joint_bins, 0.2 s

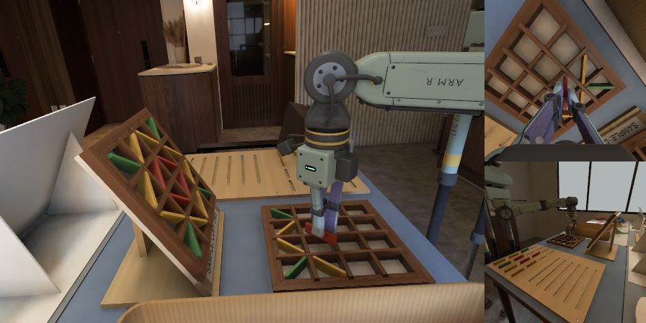R joints -59 100 86 94 80 93 27, 752 100 60, 0 0 -100, 89 45 0, 6. Torso joints 590. Base. Camera 1001 452 354, -28 -88 -38, -94 33 -5

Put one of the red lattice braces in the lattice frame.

128 127 129 128 129 127 128 0 128 128 128 128
